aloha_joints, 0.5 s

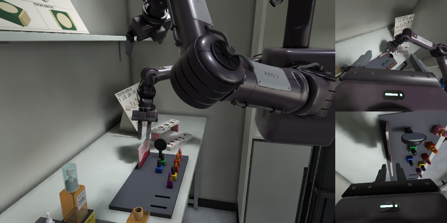R joints 90 31 -98 67 -71 19 38, 597 -137 138, -1 34 -94, -100 -1 1, 27. L joints 104 45 -50 102 -83 14 -55, 510 68 544, 43 -65 -62, -63 -71 31, 110. Torso joints 766. Base. Camera 265 804 559, 22 -93 -29, -97 -23 0
[1.810, 0.782, -0.879, 1.775, -1.455, 0.249, -0.958, 1.00, 1.573, 0.542, -1.707, 1.169, -1.236, 0.334, 0.665, 0.24, 0.766, 0.000, 0.000, 0.000]

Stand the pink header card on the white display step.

[1.810, 0.782, -0.880, 1.775, -1.455, 0.249, -0.958, 1.00, 1.563, 0.541, -1.709, 1.165, -1.228, 0.330, 0.661, 0.24, 0.766, 0.000, 0.000, 0.000]
